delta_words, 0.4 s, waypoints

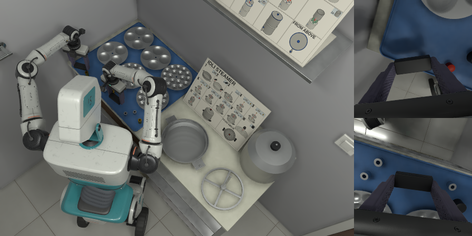R -235 1491 898, 0 100 0, -79 0 62, 75. L -451 1485 1098, -1 100 0, 96 1 -27, 75. Base. Camera 2394, 5 88 46, 100 -6 0

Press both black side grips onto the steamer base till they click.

R right 24 up 15 away 24 cw 16 close 10 L left 28 up 16 near 83 cw 25 close 10 B500500500
